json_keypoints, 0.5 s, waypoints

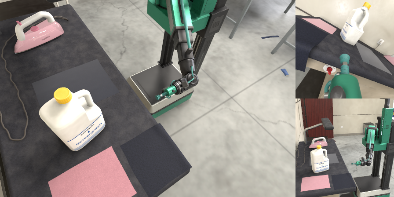R 478 500 954, 100 0 0, 0 -73 68, 40. Camera 788 829 1618, -34 -44 -83, -84 55 6
{"arm": {"points": [357.8, 500.3, 953.8, 477.9, 521.6, 933.4, 477.7, 477.9, 974.5]}}

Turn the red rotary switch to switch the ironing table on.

{"arm": {"points": [357.7, 500.6, 828.9, 477.8, 522.1, 808.4, 477.6, 478.3, 849.4]}}
